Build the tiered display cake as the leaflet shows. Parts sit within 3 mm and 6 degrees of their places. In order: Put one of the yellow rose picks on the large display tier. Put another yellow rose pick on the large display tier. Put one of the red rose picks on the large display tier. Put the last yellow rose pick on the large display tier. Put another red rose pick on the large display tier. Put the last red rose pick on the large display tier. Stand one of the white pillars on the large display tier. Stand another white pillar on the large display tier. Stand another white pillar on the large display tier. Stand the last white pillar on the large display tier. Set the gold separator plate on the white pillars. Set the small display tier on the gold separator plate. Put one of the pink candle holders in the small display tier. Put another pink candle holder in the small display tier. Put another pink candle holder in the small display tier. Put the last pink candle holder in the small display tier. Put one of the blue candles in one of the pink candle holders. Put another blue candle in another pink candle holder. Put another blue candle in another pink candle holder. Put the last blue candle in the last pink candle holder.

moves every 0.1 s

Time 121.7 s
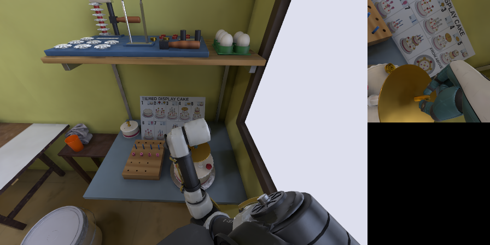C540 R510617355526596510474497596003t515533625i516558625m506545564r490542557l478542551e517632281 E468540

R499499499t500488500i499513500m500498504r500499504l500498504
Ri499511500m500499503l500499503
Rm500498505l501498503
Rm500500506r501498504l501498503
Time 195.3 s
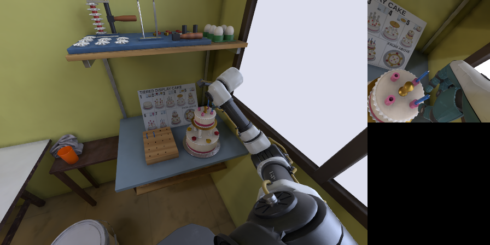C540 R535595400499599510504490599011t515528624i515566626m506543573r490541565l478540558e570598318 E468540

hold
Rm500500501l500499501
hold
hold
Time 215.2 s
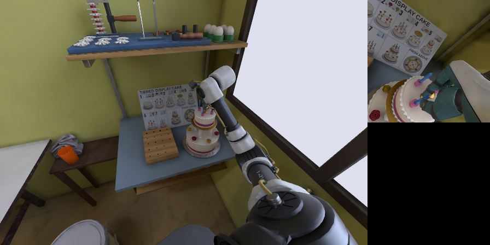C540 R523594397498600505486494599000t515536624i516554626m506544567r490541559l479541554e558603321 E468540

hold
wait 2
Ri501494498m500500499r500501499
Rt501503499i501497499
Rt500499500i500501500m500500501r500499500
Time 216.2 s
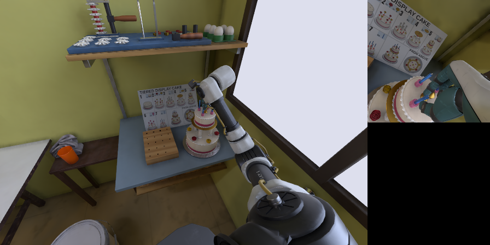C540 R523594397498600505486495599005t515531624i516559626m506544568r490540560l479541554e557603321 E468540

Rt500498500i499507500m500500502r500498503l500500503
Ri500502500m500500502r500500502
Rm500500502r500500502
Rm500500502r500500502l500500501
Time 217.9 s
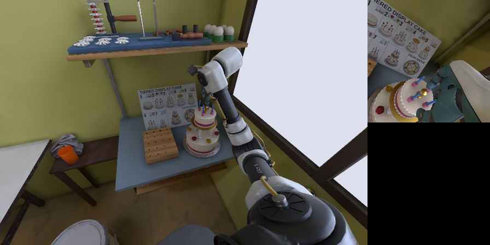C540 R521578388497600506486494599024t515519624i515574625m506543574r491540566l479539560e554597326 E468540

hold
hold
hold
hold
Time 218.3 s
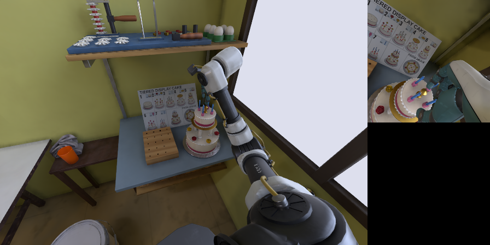C540 R521578388497600506486494599024t515519624i515574625m506543574r491540566l479539560e554597326 E468540

hold
hold
hold
hold
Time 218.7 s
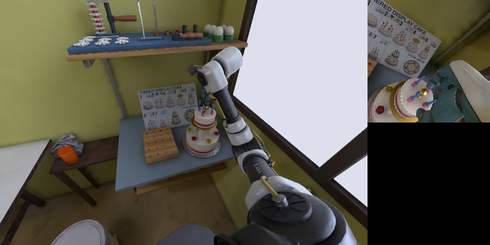C540 R521578388497600506486494599024t515519624i515574625m506543574r491540566l479539560e554597326 E468540

done
